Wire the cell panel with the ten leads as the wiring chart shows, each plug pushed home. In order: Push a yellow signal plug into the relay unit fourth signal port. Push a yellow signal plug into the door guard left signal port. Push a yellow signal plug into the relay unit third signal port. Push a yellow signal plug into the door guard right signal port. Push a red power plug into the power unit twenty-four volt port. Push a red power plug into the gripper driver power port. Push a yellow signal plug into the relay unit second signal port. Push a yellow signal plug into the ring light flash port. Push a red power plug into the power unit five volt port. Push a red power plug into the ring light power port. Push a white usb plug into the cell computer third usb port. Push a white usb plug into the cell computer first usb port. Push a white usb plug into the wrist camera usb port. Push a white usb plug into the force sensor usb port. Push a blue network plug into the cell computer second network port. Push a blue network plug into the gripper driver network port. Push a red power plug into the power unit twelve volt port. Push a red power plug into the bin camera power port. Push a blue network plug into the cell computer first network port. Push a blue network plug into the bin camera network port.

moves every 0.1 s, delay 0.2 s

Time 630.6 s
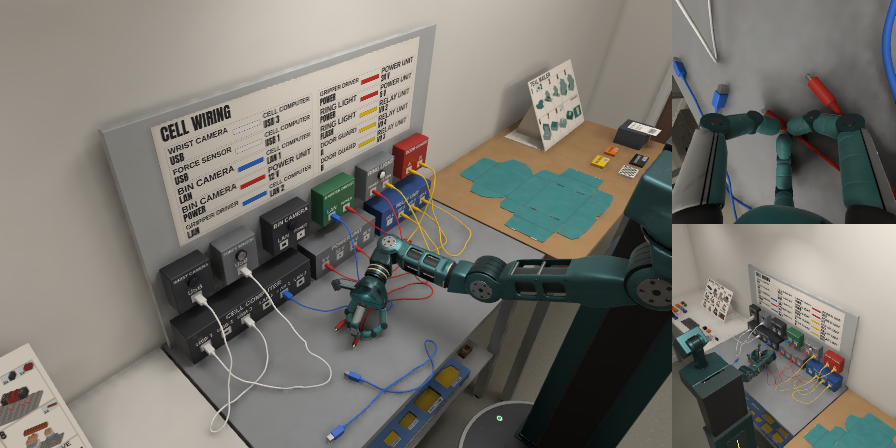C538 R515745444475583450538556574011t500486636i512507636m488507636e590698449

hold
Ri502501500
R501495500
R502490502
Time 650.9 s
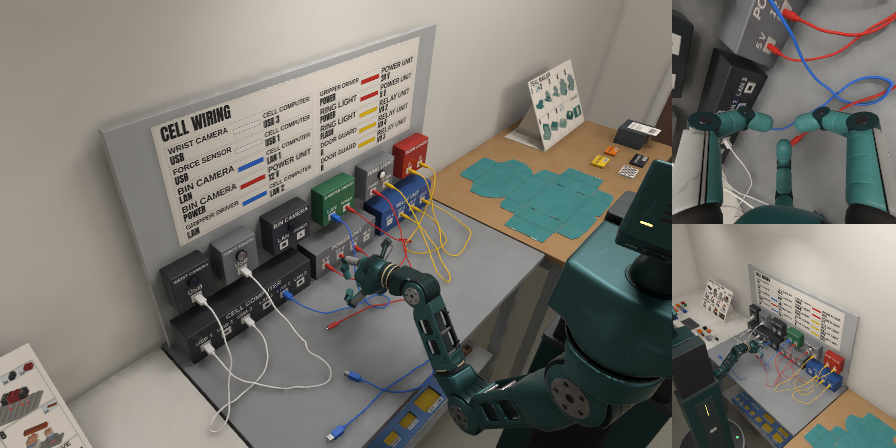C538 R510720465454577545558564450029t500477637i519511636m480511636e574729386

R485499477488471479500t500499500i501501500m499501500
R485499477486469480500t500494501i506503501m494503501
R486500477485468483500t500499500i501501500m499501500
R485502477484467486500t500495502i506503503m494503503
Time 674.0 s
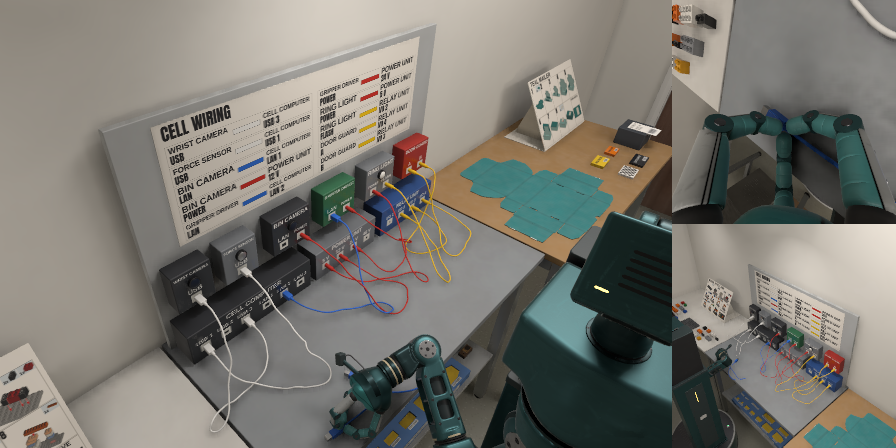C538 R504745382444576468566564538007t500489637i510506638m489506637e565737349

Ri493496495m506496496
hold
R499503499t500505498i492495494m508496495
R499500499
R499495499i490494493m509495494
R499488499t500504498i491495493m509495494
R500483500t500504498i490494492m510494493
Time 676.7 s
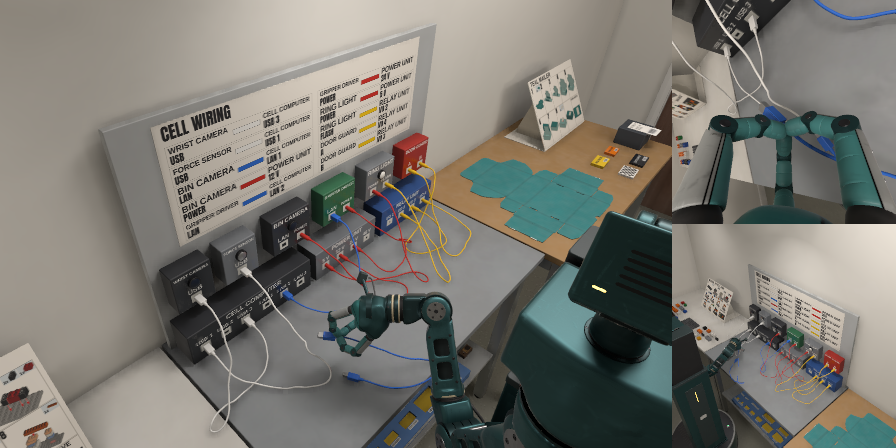C538 R501718425434574512573567485000t500494634i509505637m491505637e563730366

R459526533502526500500
R454528524502522501500
R453526517502518501500
R459520514502512500500t500510493
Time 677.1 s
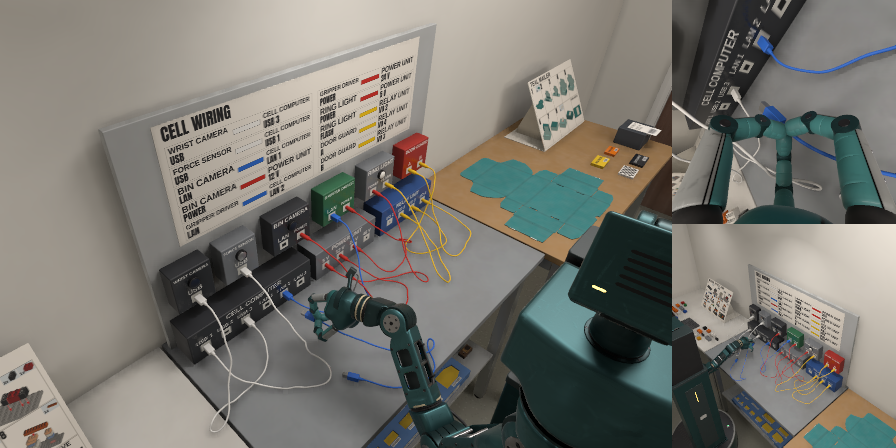C538 R487728444444574537560567457000t500494634i508505637m491505637e554730363

R468513514501506500500
R479507512
R488504509
R494502504
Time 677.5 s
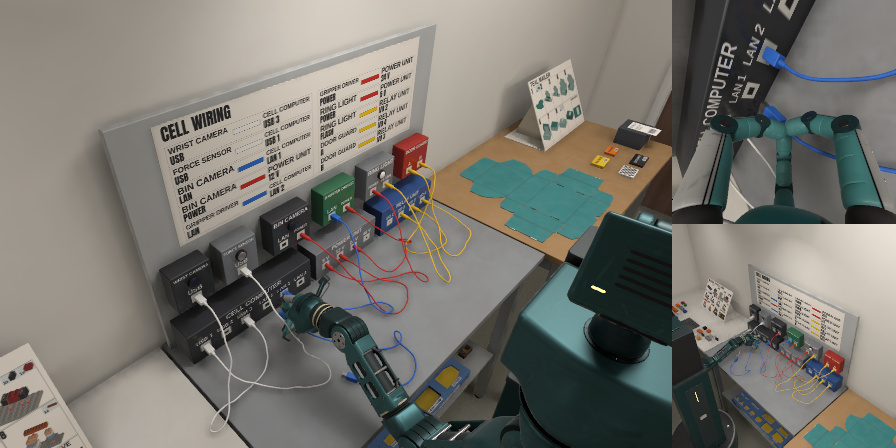C538 R470736451451573548551568448000t500494634i508505637m491505637e544726364

hold
hold
hold
hold
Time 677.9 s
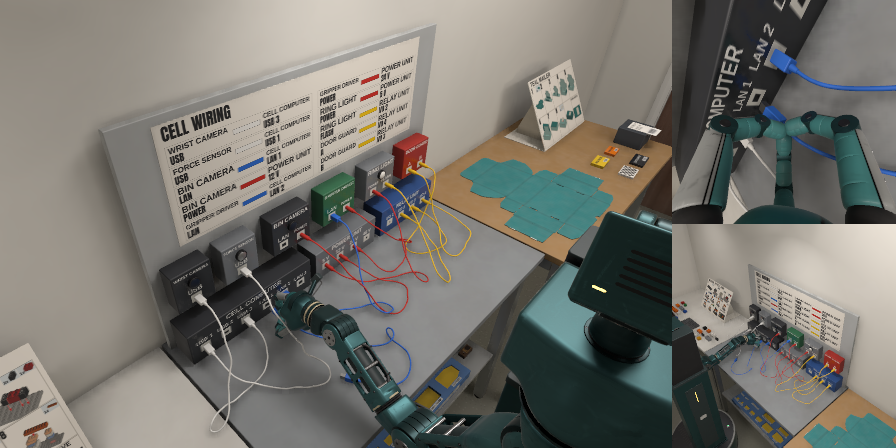C538 R466737453452573549551568448000t500494634i508505637m491505637e542724366

hold
hold
R499500501498501501500
R498500503496501502500
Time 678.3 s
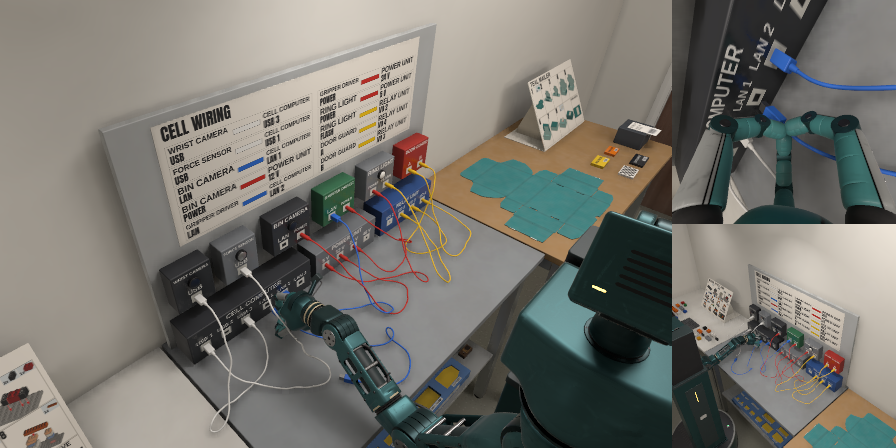C538 R466737453452573549551569448000t500494634i508505637m491505637e542724365

R497499504494501503500
R497499505493501504500
R496500505495501503500
R495500505498500501500
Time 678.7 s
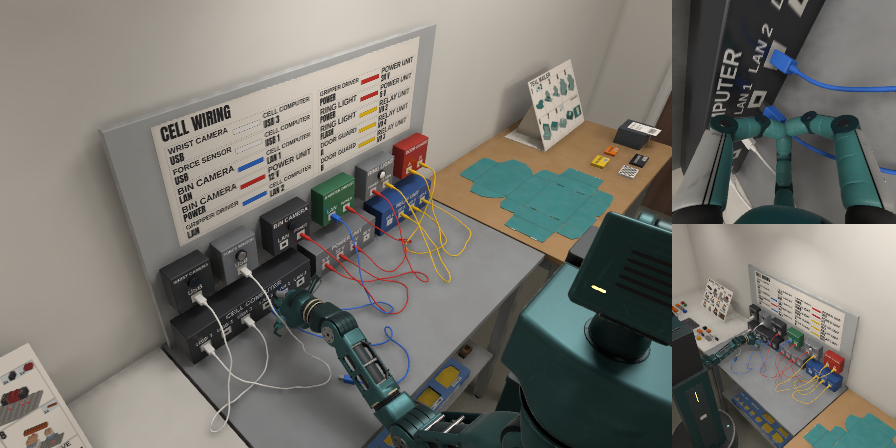C538 R465737454450574545548567444000t500494635i508505637m491505637e541723367

R495500503
R496500503
R497500503
R497500504
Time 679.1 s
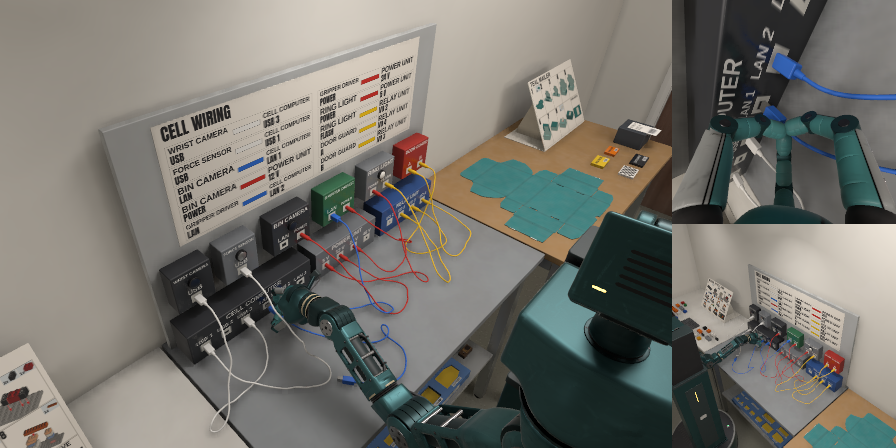C538 R463737456449575542547565440000t500494635i508505637m491505637e539720370

R495500505
R494500506
R494499506
R493499506
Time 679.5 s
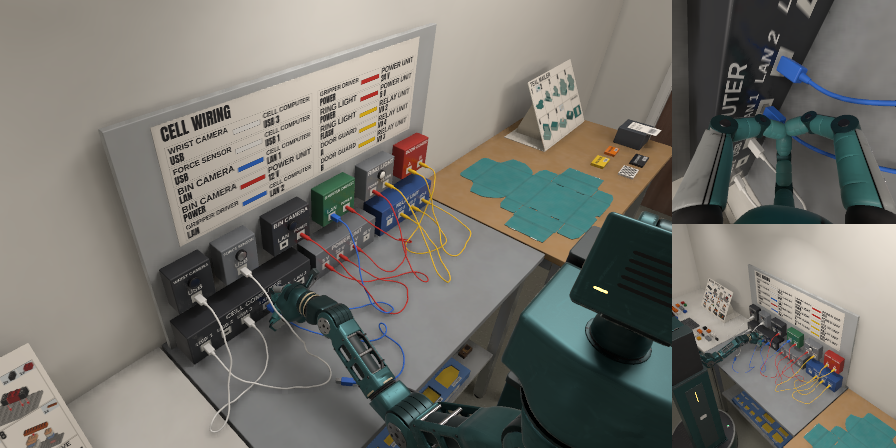C538 R462737457449575542547565440000t500494634i509505637m491505637e538719371

R494500505
hold
hold
hold
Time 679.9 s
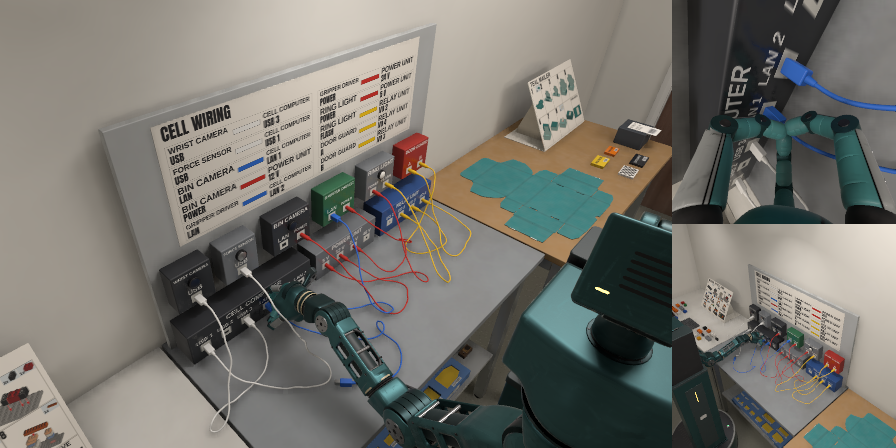C538 R461737458449575542547565440000t500495634i509505637m491505637e537718372

hold
hold
R499500502502500499500
R501500500502500498500t500506495i486492488m514492488
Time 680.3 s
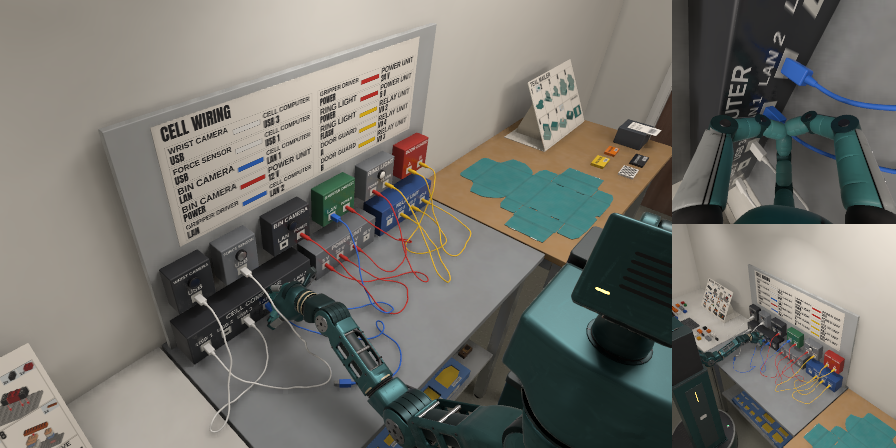C538 R461737458449575542547565440000t500495634i509505637m491505637e537718372

R502500499502500498500t500496499i497499495m502499495
R503500497t500486503i508504499m493504499
R505496495501499499500t500486503i509505499m491505499
R507492494502499498500t500490502i511506501m490506501
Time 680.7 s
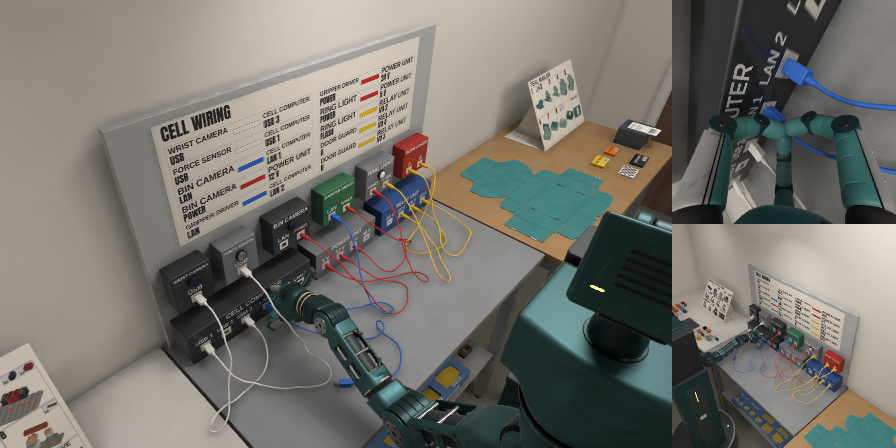C538 R461737458450575544548566442001t500492634i508505636m491505636e538718371

R506493496i505503501m495503501
R505495495501500499500i501501501m499501501
R514488488502500498500
R525479481502499497500
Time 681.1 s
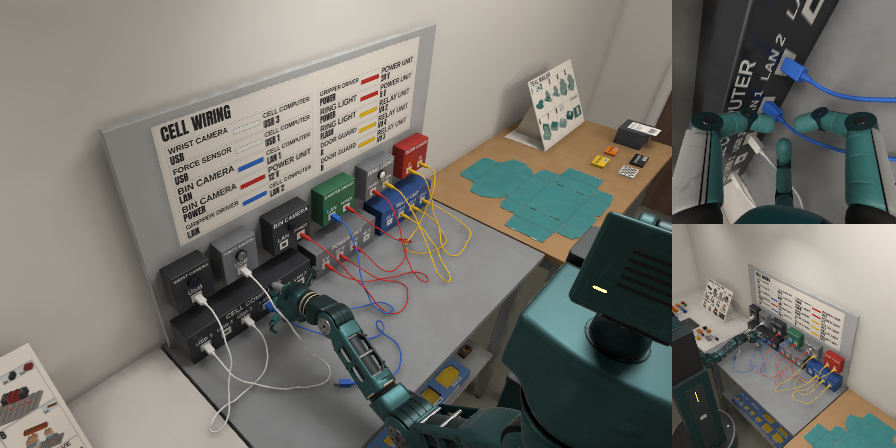C538 R464734456451575545550566444024t500480636i518510636m482510636e539720370

R535476480
R540477483499500501500
R539480487498501502500
R534484490497500502500
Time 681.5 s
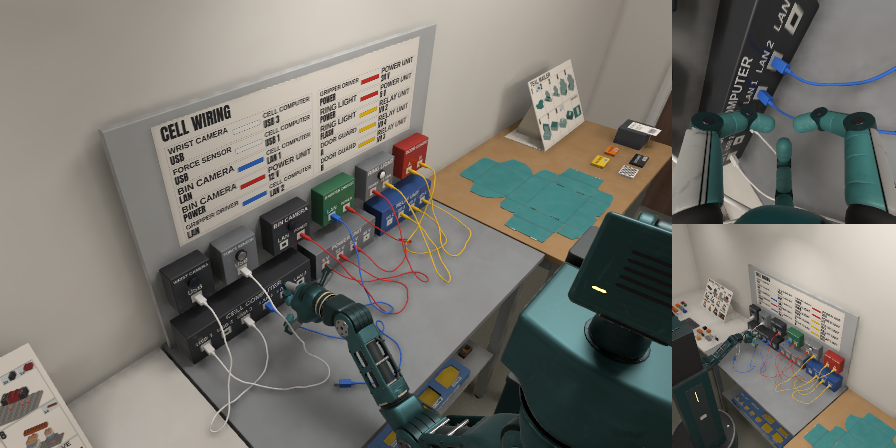C538 R476726449453575546552566446023t500480636i517510637m483510637e544725366

R523489493497500502500
R513494496497501502500
R505497498
hold
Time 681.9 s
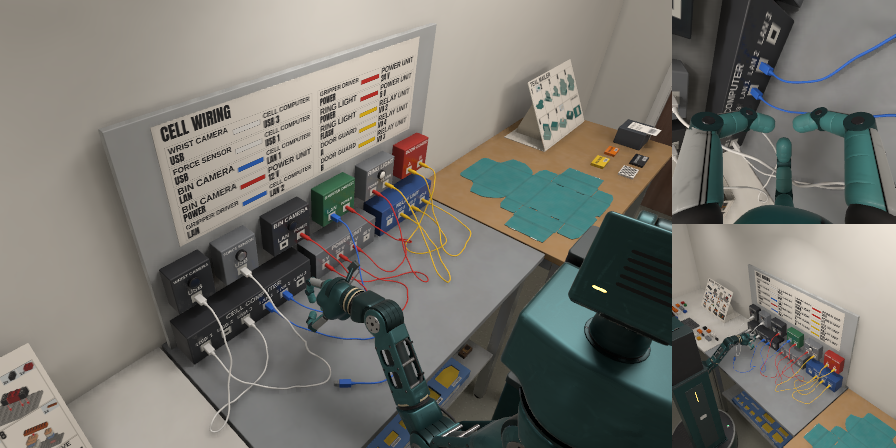C538 R488720445451575544549566443023t500480636i517510637m483510637e551728364

hold
hold
hold
B496500500
B486500500
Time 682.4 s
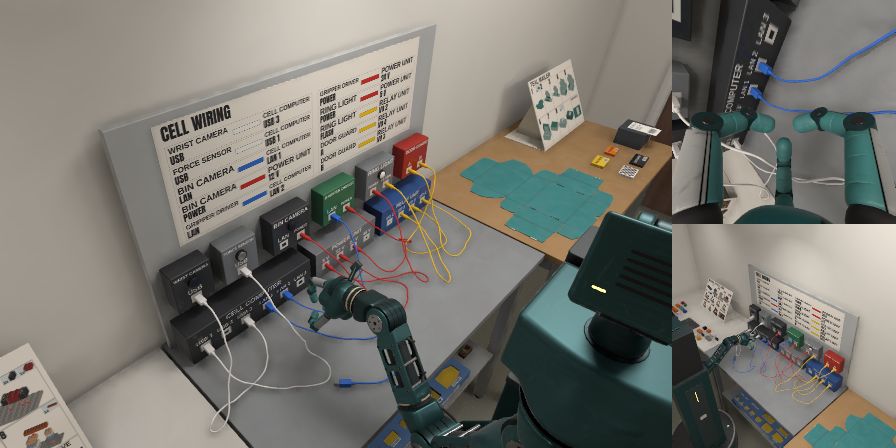C538 R489719445450575543548565442023t500480636i517510637m483510637e551728364

B471500499
R503500503 B457500499
B448500499
B443500499
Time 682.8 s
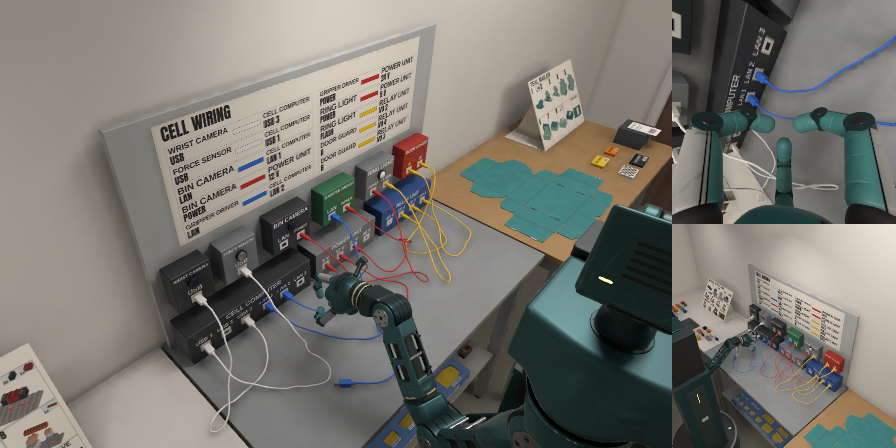C538 R494719451451575544548565442023t500480636i517510637m483510637e555728369

B443500498
B447500499
B456500499
B469500499
